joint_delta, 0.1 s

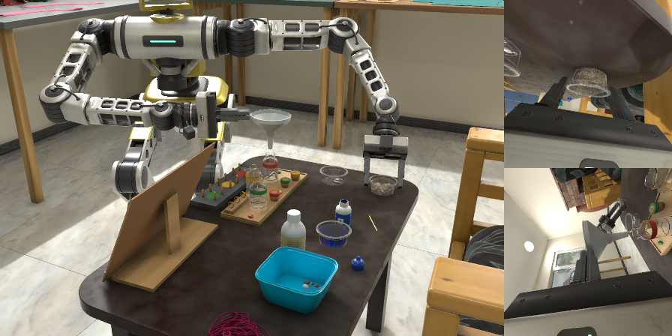R joints 65 7 -90 93 3 6 152, 349 254 192, -3 100 1, 0 1 -100, 0. L joints 68 98 -105 79 159 -26 -78, 382 609 27, 70 -10 -71, 14 99 0, 72. Torso joints 32. Base. Camera 1608 360 586, -92 -7 -39, -7 100 -1

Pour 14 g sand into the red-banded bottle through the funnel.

R500500500500500500500499 L500500500500500500500495 B500500500
